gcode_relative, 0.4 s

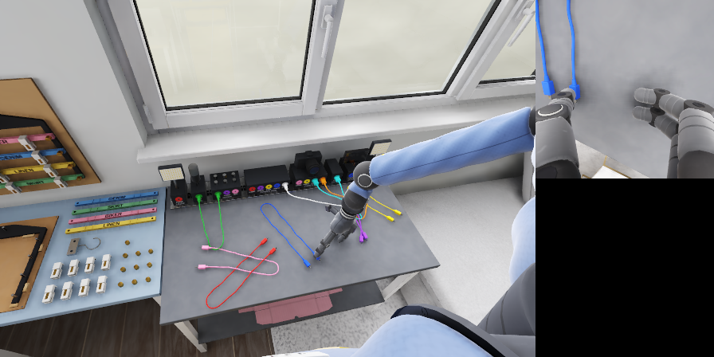R 535 -388 20, -4 9 -99, 39 -92 -10, 94, tips 0 -94 176, 15 23 160, -15 23 160. Base. Head -16 49. Camera 131 37 961, 63 -21 -75, -28 -96 3

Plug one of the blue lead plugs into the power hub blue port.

G91 G1 X-6.1 Y-13.0 Z-0.3 A0.0 B0.0 C0.0 S74.4
M100 (thumb) 0.0 6.4 2.2
